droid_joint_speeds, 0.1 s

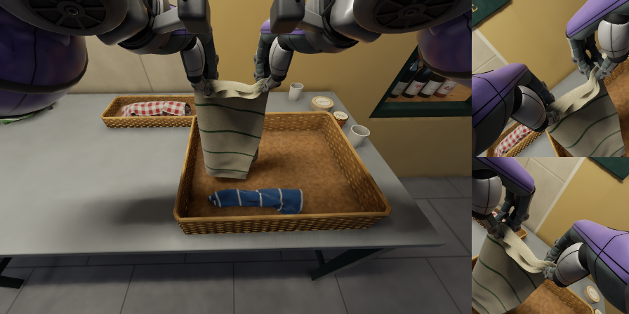R joints 126 45 -71 130 60 -84 70, 484 -52 307, 24 12 -96, 93 25 26, 0, tips 15 43 122, 21 58 125, 4 59 125, -12 53 122. L joints 111 37 -54 131 54 -99 66, 482 50 307, 24 -12 -96, -94 22 -26, 1, tips 16 -40 123, 21 -56 124, 4 -56 125, -12 -53 122. Torso joints 387. Base. Head 0 49. Camera 178 0 463, 66 0 -75, 0 -100 0

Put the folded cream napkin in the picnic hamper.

[-0.14, 0.02, -0.08, 0.04, -0.18, 0.07, 0.03, 1.00, 0.000, 0.000, 0.000, 0.000, 0.000, 0.000, 0.000, 0.000, 0.000, 0.000, 0.000, 0.000, -0.14, 0.04, -0.07, 0.08, -0.15, 0.07, 0.03, 1.00, 0.000, 0.000, 0.000, 0.000, 0.000, 0.000, 0.000, 0.000, 0.000, 0.000, 0.000, 0.000, 0.000, 0.000, 0.000, 0.00, 0.00, 0.00]
